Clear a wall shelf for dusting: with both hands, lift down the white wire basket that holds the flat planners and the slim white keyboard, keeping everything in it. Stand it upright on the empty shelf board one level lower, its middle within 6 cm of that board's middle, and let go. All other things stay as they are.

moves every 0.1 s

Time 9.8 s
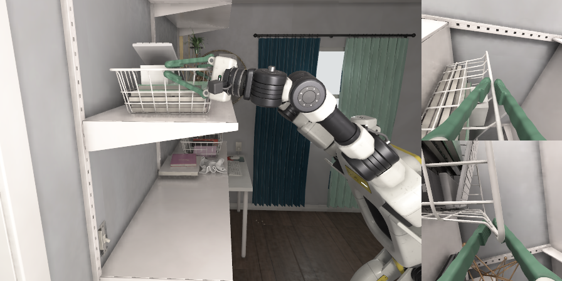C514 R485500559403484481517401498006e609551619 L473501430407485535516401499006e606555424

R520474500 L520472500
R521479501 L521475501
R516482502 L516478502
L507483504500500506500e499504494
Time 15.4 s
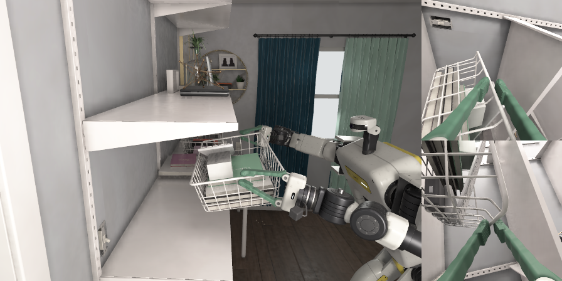C514 R535575564417484446516401504007e623604679 L521576436408482535519402499011e655608365

R494498505498501502500e508466502 L494495509
R494500506e506469498 L494496509
R493498505498501502500e503476497 L492495509
R490498506498501502500e501480496 L491496509
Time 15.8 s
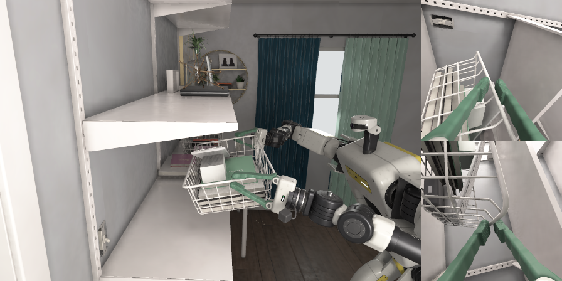C514 R530578566416484448516401505007e626592680 L516578438408482534519402499011e649608367

R489499506498502502500e498481493 L490498509
R486502507497502502500e497477492 L487501510
R482506509497502502500e494477488 L483503512
R479509510498502502500e492481488 L479507513
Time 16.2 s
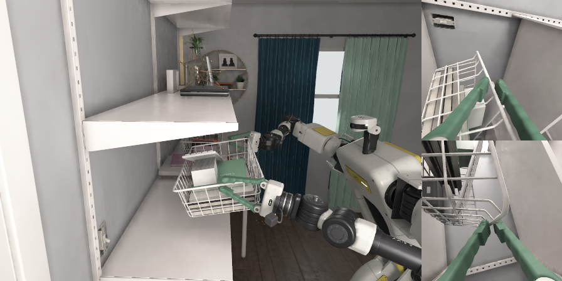C514 R522583569415483450516402507007e625583676 L508584441408482534519402500011e641610369

R473512512498503502500e487487485 L473511515
R466517514e482497483 L467514517501501506500
R461520514498502502500e478508484 L462517517
R459520514e476517483 L460518517
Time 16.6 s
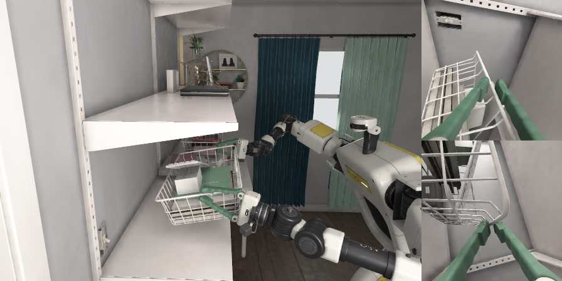C514 R505594575414483452516402507007e618581669 L491595447408482534519402499012e627614377

R463518511498501503500e477517484 L464514514500501506500
R470517508 L471514511
R481515504 L481512507501501506500
R490512501 L491509505
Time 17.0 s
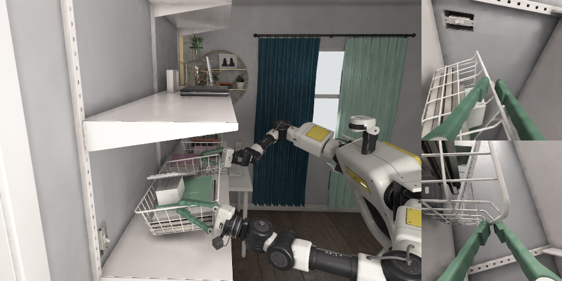C514 R489606579414482453517402507007e609590663 L475607451408481535520402500011e615620386

R498509500 L498506503
R501508500 L502503503
R502505500 L503501503
R503503500e497503497 L503500503e497506505
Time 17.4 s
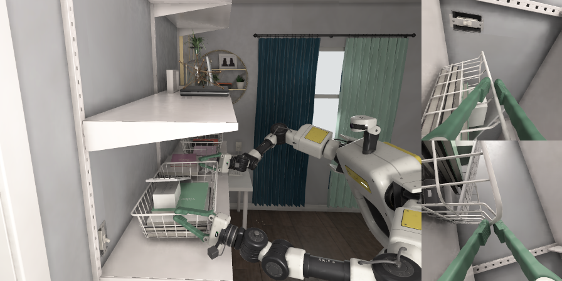C514 R487612579414480453518402508006e606595661 L473613451409479535522402499006e612624389

R503503499e497501497 L503500502e499504503
R502501499e498502497 L503499502e499502502
R502500499e499501499 L503499502e500502501
Re500500499 Le501501499
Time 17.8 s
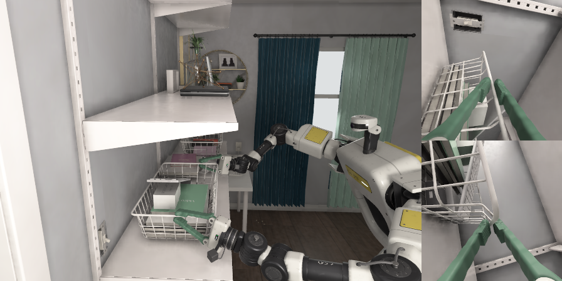C514 R487614579414480453518402508006e606596660 L473614451409477535524403499006e612625389

hold
hold
R503502500500500499540 L503501502500500498540
R503502500500500499540 L503501502500500498540
R503502500500500500540 L503501502500500500540
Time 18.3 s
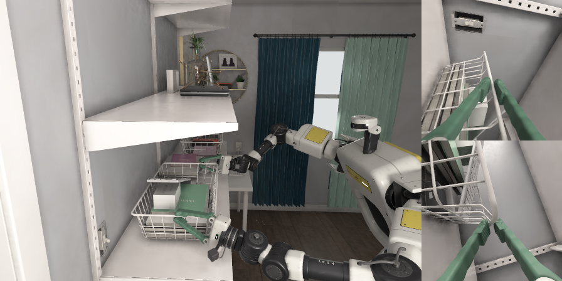C514 R487614579414480453518402508013e606595660 L473614451409479535522402499007e612624389

R502503500500500500536 L503502502500500500540
L501506502499500499533
hold
hold
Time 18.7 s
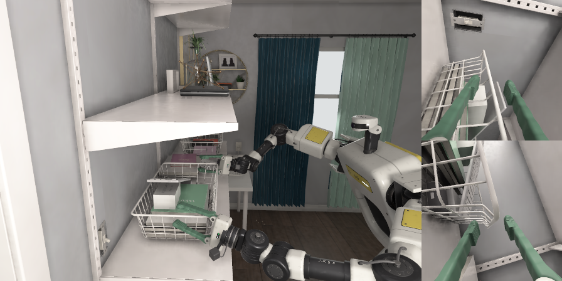C514 R488615579414480454518402508049e605596660 L474614452409478535523403499050e612625389

hold
L501500500
R505499502500500499500 L505499498500500499500
R510498504499500497500 L512499495500500498500
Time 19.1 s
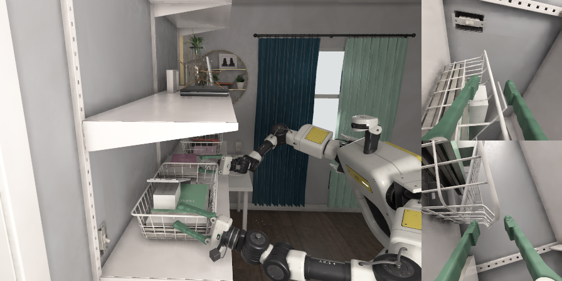C514 R489615579414481454517402508049e606596660 L475615451408479535522402499050e613625388

R519495506498499495500 L523496491500500497500
R527494508497499494500 L532494486500500495500
R535493510496499492500e527484525 L541492483500501494500
R539493512495499490500e533485530 L547493481499501493500
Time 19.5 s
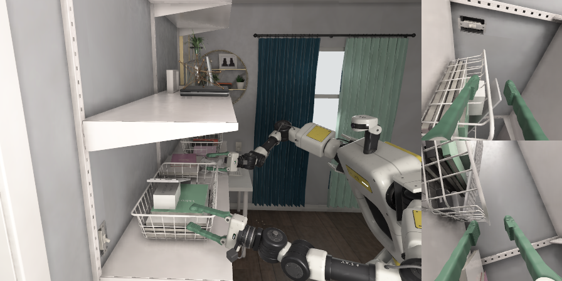C514 R499613583412487453508401513049e614591669 L488613446407485534515401499050e625621379

R540493513495500490500e537494534 L549493480499500492500
R539494513496500490500e537497529 L547493481499500492500
R535494511496499491500e535499526 L541495483500501493500
R529495509497499493500e529505520 L534496486500501494500
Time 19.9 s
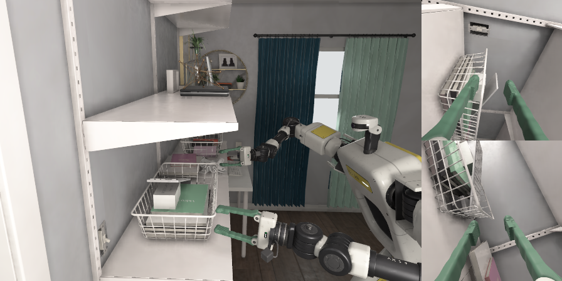C514 R516610588411496454494402520049e630589682 L508610438406496534504400499050e645614368

R519497506498499495500e521503514 L523497490500501496500
R510499504499500496500e512501507 L513498494500501497500
R503499501e505500503
Re501498500 L500499499
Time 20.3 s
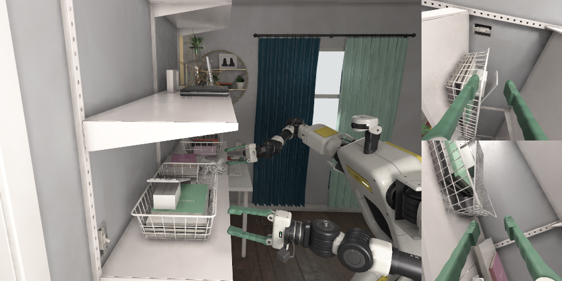C514 R522609590411500454488403522049e636590686 L515609435406500535500400499050e653612366

hold
R500500500 L500500500
hold
hold
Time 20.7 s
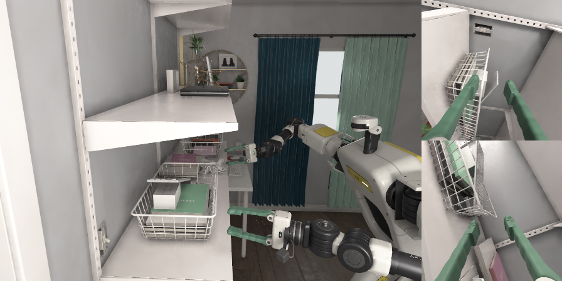C514 R522609590411500454488403522049e636590686 L515610435406500535500400499050e653612366

hold
hold
hold
hold
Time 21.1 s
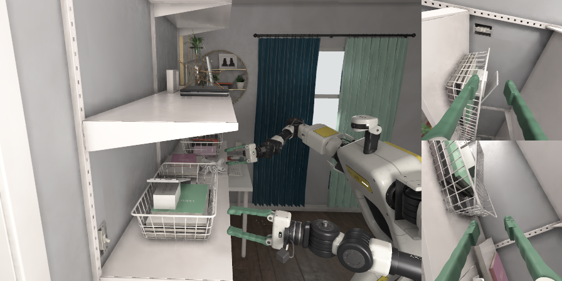C514 R522610590411500454488403522049e636590686 L515610435406500535500400499050e653612366

done
